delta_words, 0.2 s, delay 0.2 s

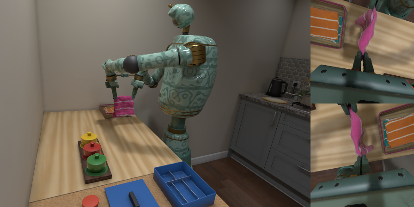R -121 337 1269, -20 98 -10, -46 -1 89, 2. L -236 338 1209, 19 97 11, 47 1 -88, 8. Base. Camera 537, 3 28 96, 99 -10 0

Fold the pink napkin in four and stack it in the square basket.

R near 4 ccw 1 L near 6 tipaway 0 close 3 B501499495
